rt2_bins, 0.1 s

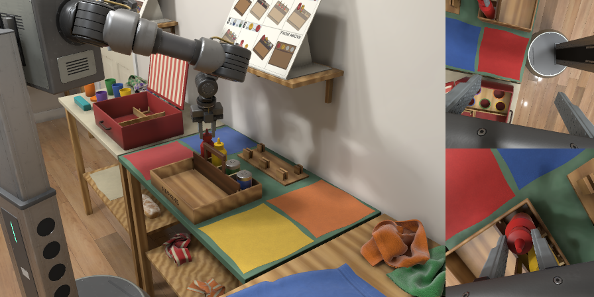R 482 -254 155, 11 14 -98, 80 -60 0, 35. L 371 16 475, -5 -17 -98, -95 30 0, 110. Base. Camera -640 -1296 842, 68 59 -44, 64 -77 -3

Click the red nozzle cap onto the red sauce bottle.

0 128 128 127 128 128 128 255 128 128 128 128 128 128 0 128 128 128
